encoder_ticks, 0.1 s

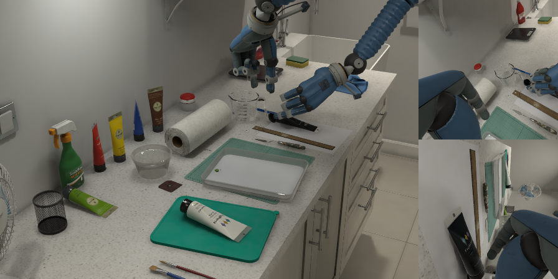R joints 107 36 34 102 -52 24 -91, 803 -178 57, 84 1 -54, -1 100 1, 36, tips 27 32 197, 26 119 200, 11 70 119, -18 65 106. L joints 141 -8 0 83 -143 38 132, 767 123 282, -18 0 -98, -85 51 15, 38, tips 26 -31 198, 27 -119 200, 11 -70 120, -19 -65 107. Torso joints 367. Camera 106 1664 938, 43 -78 -45, -88 -47 -2
3268,2459,2435,3207,1455,2322,1011,36,27,32,197,26,119,200,11,70,119,-18,65,106,3651,1958,2043,2992,418,2481,3545,38,26,-31,198,27,-119,200,11,-70,120,-19,-65,107,367

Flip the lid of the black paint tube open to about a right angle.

3380,2467,2383,3302,1530,2326,978,36,26,31,197,26,118,200,11,70,119,-18,65,106,3651,1958,2043,2993,418,2479,3545,37,26,-31,198,27,-119,200,10,-70,120,-18,-65,106,367
